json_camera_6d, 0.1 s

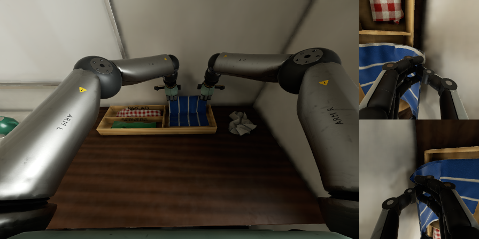R 158 -155 793, -1 28 96, 2 96 -28, 0, tips 0 -3 143, 23 0 143, 0 13 148, -23 4 145. L -49 -152 794, -1 28 96, -1 -96 28, 0, tips 0 4 142, 23 -1 143, 0 -13 148, -23 -3 145. Base. Head 0 46. Camera 616, 0 -69 -72
{"right": {"position": [0.158, -0.155, 0.793], "rotation": [1.000, -0.012, 0.015, 0.016, 0.961, -0.275], "gripper": 0.000, "thumb": [0.000, -0.003, 0.143], "index": [0.023, 0.000, 0.143], "middle": [0.000, 0.013, 0.148], "ring": [-0.023, 0.004, 0.145]}, "left": {"position": [-0.049, -0.152, 0.794], "rotation": [-1.000, 0.004, -0.007, -0.006, -0.960, 0.279], "gripper": 0.000, "thumb": [0.000, 0.004, 0.142], "index": [0.023, -0.001, 0.143], "middle": [0.000, -0.013, 0.148], "ring": [-0.023, -0.003, 0.145]}, "base": [0.000, 0.000, 0.000], "head": [0.000, 0.799]}

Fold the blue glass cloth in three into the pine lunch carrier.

{"right": {"position": [0.160, -0.153, 0.792], "rotation": [1.000, -0.011, 0.014, 0.015, 0.961, -0.275], "gripper": 0.000, "thumb": [0.000, 0.007, 0.137], "index": [0.023, 0.001, 0.143], "middle": [0.000, 0.001, 0.143], "ring": [-0.023, 0.001, 0.144]}, "left": {"position": [-0.049, -0.150, 0.793], "rotation": [-1.000, 0.005, -0.008, -0.007, -0.960, 0.279], "gripper": 0.000, "thumb": [0.000, -0.005, 0.137], "index": [0.023, -0.001, 0.143], "middle": [0.000, -0.001, 0.143], "ring": [-0.023, -0.001, 0.143]}, "base": [0.000, 0.000, 0.000], "head": [0.000, 0.799]}
